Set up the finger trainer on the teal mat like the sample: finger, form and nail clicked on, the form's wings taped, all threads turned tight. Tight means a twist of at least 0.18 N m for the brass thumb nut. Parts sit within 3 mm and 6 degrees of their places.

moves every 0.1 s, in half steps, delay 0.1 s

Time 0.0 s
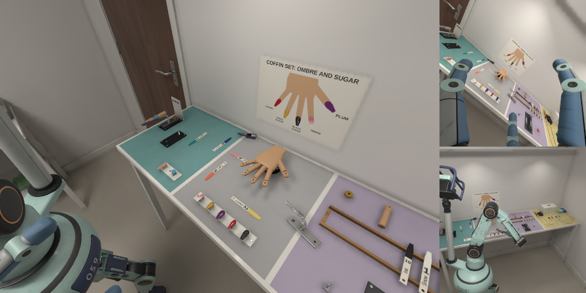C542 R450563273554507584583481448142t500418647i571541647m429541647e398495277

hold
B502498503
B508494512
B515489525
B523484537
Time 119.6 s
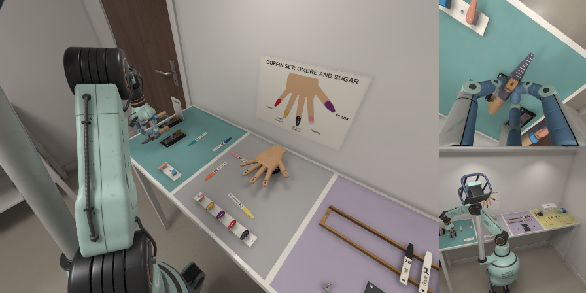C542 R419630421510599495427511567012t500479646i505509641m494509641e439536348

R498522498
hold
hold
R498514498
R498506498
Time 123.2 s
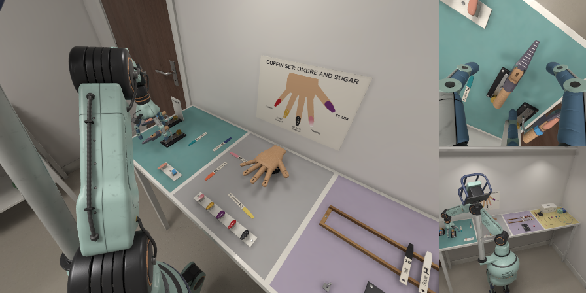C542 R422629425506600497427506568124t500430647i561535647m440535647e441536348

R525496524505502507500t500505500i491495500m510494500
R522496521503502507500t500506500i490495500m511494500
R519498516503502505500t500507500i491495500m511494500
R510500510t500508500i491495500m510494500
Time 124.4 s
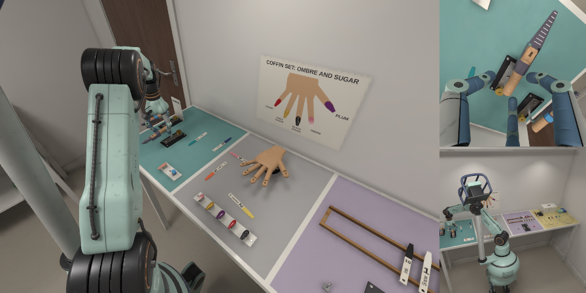C542 R429628431500600501428500569054t500462647i529517647m472516647e445538350

hold
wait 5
Rt500508500i493496500m506496500
Rt500512500i489493500m510494500
Rt500513500i489493500m511494500
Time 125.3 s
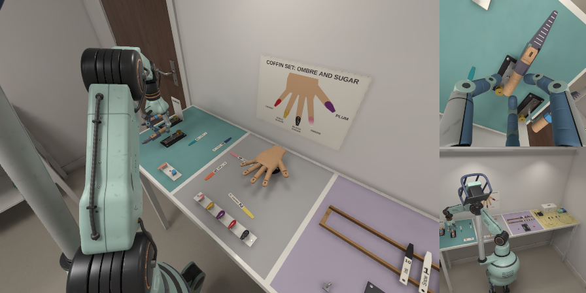C542 R429628431500600501428500569043t500471647i525515647m474515647e445538350

Rt500506500i494497500m510494500
Rt500501500i497498499m502499499
Rt500505497i493495496m507495496
Rt500509495i488492493m512492493
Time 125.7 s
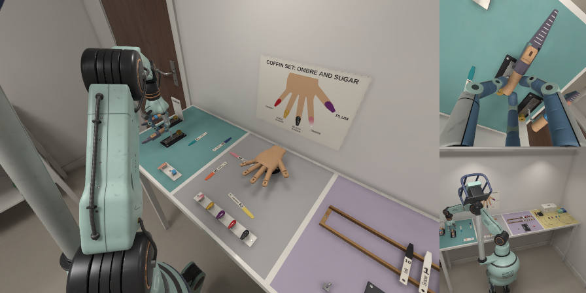C542 R428628431500600501428500569026t500480648i517511648m480512649e445538350

Rt500512494i486490492m516490491
Ri490491494
Rt500510496i495492497m506492497
Rt500512495i495490496m502492498
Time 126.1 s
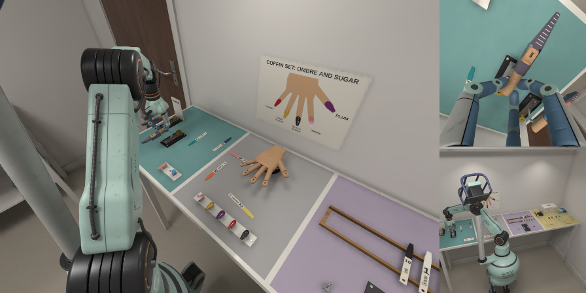C542 R428628431500600501428500569017t500482646i511510645m489510644e445538350

Ri494489495m501491498
Rt500513494
Rt500512494i495489495
R500496500
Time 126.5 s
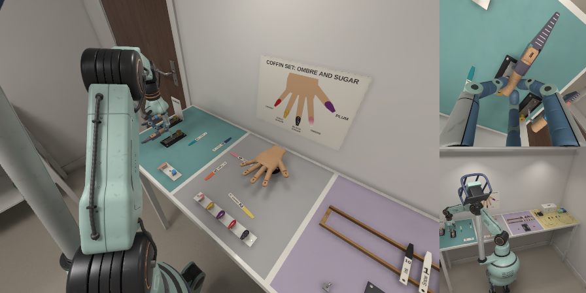C542 R428628431500600501428500569017t500482646i512510645m488510644e445538350

R500492500
Rt500511495i491492494m507493495
hold
hold
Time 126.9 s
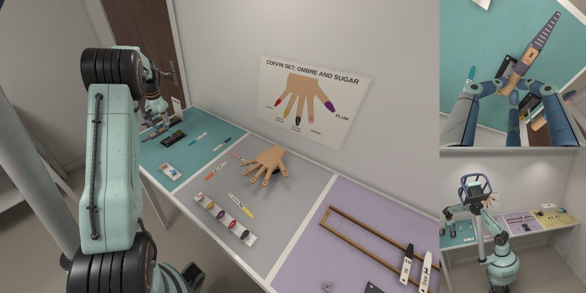C542 R428627431500600501428500569016t500481647i511509645m489510644e445537350

R500492500t500508497i497494498m502495499
R500484500
R500480498
R500482500
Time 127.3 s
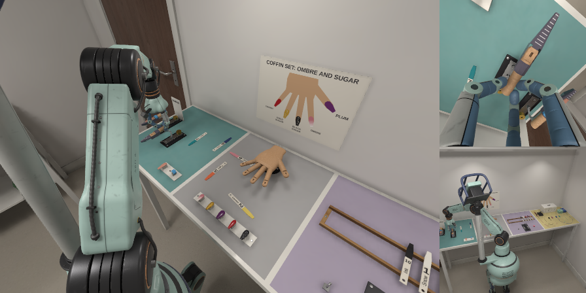C542 R428625431500600501428500569016t500481647i510509644m489510644e445537349

R500488500
R500496500
hold
hold
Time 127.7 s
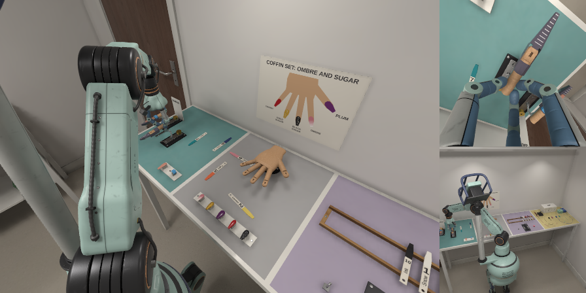C542 R428623431500600501428500569016t500480647i510509644m489510644e445536349

R500504502498500500500
R500506502496500499500
R498506502495500497500
R498506502495500495500
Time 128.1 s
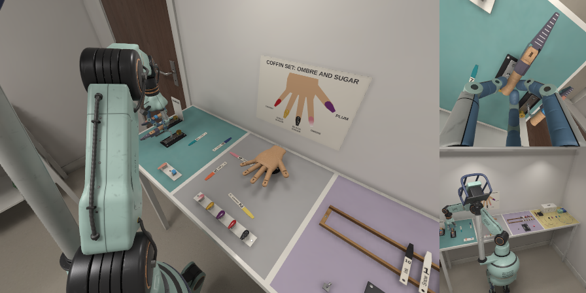C542 R428624431502600498428502569016t500480647i510509644m489510644e445538350

R498508502495500497500
R498506502497500497500
hold
hold
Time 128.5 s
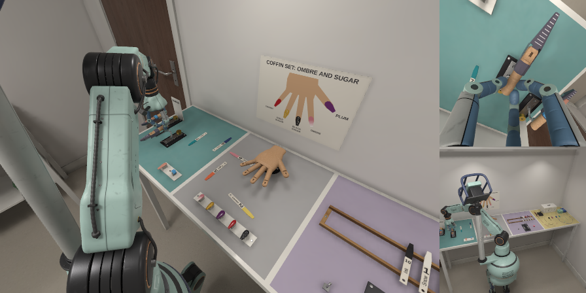C542 R428625431504600496428506569016t500480647i510509644m489510644e444540352

hold
R502504500
R502508500
R502512498
R500512498500500502500
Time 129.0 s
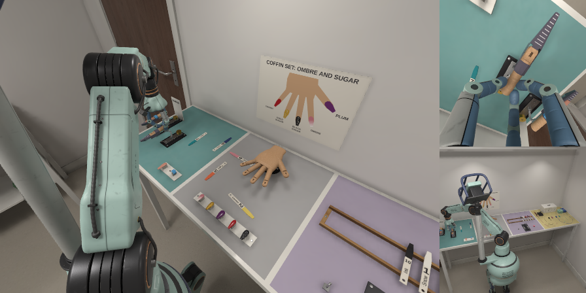C542 R428626431504600496428506569016t500480647i510509644m489510644e444540352

R500508500
hold
hold
hold
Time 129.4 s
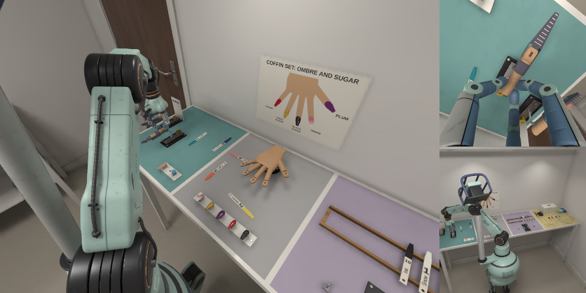C542 R428628431503600495428505569016t500481647i510509644m489510644e444541353

Rt500515492i489490492m510491493
Rt500524486i479484483m520485484
Rt500528483i475482478m524483480
Rt500528483i477481479
Ri478481480
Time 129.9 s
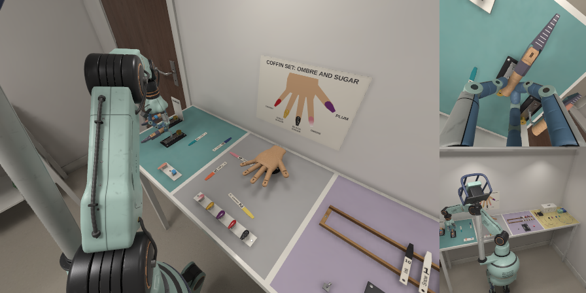C542 R428628431503600495428505569011t500482646i505509642m494510642e444541353

Rm520482482
hold
R500502500
R500506500
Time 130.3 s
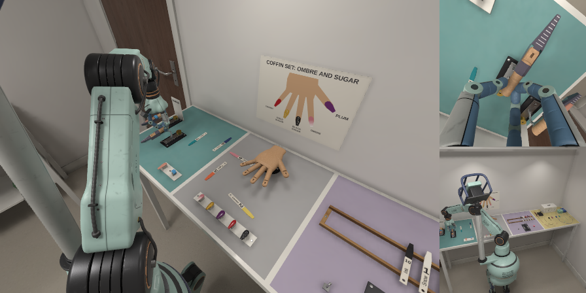C542 R428628431503600495428505569011t500482646i505510642m494510642e444541352

R500510500
R500512500t500527484
R500514500t500529483i477480478m522481480
R500520500t500532479i474478473m525479475
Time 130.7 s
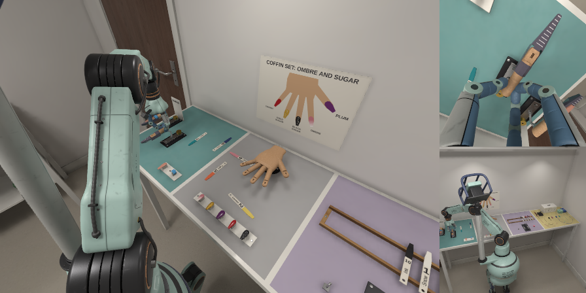C542 R428629431503600496428505569011t500483646i505510642m494510642e444541353

R500524500t500535476i471476468m528477470
R500528500t500536474i470476466m529477468
R500530500
hold
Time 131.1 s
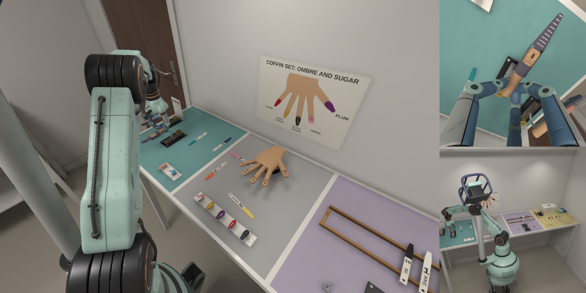C542 R428629431503600496428505569010t500483645i504510642m494510641e444541353

hold
R500530500
R500532500
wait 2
R500524500
R500514500
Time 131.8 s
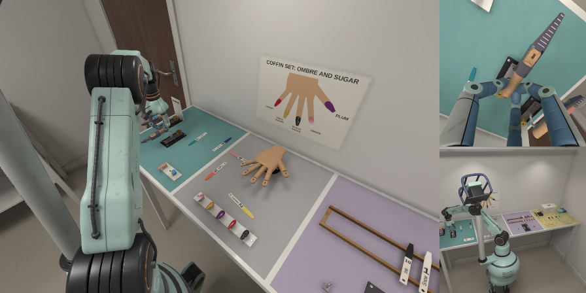C542 R428629431503600496428505569010t500484645i504510642m494510641e444541353

R500504500
R500496500
hold
R500496500t500533478i472476469m527477471
hold
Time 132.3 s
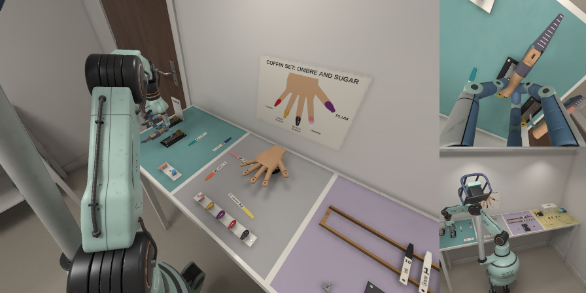C542 R428629431503600495428506569010t500484645i504510642m495511642e444541353

Rt500534476i470475466m529476468
Ri470476466
Rt500525485i479481479m520482481
Rt500503497i501494497m499494498
Rt500487501i519505504m481504504
R500498500t500485502i522506505m479505505
Rt500485502i524509505m480508505
Rt500494501i515504502m487504502
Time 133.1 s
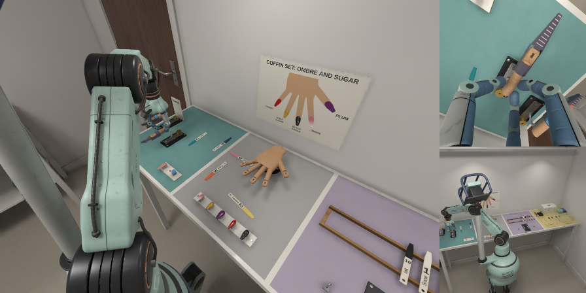C542 R428628431503600495428505569030t500474646i516513645m483512645e444541353

Rt500499500i505501500m496501500
Rt500502500i499498500m500499500
hold
Ri498499500
hold
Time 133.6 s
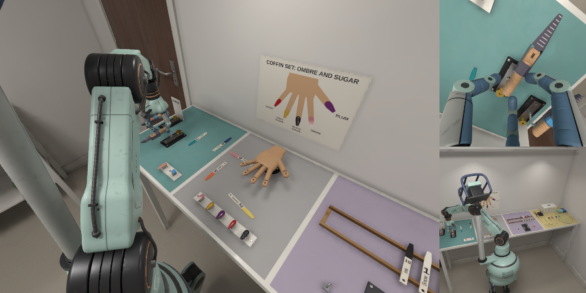C542 R428628431503600495428505569047t500469647i528516647m473516647e444541353

hold
R486502489502500500500
R472502478504502501500
R466502470505502503500
R466502468505502505500
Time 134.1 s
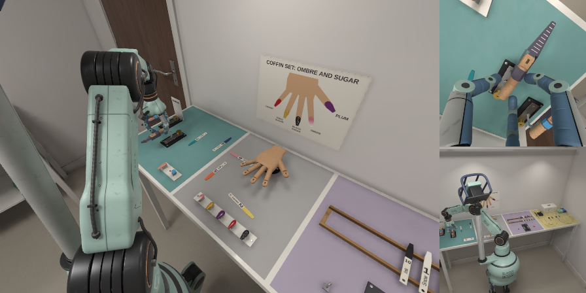C542 R424629428503600497428504570047t500469647i527516647m473515647e443537349

R472502469
R481500475502500502500
R489500485
hold
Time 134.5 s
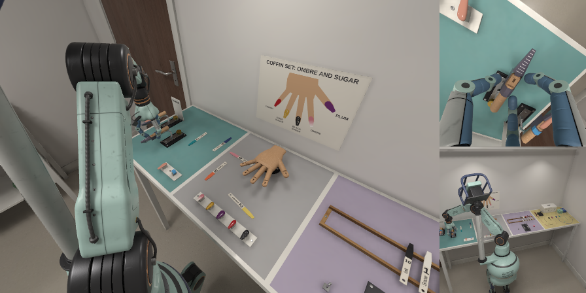C542 R419629422500600500429500570047t500469647i527516647m473515647e442533345

hold
hold
Rt500512500i489494500m511494500
hold
